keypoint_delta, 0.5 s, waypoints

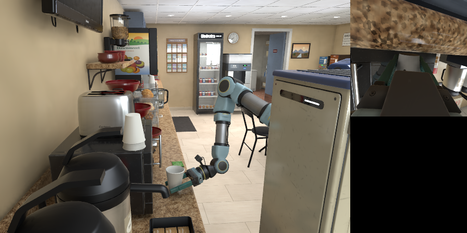R -22 557 956, -91 25 -33, 34 1 -94, 54. Camera 1502, 0 25 97, 100 0 0

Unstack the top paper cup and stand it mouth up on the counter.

R500514501502500496499500504
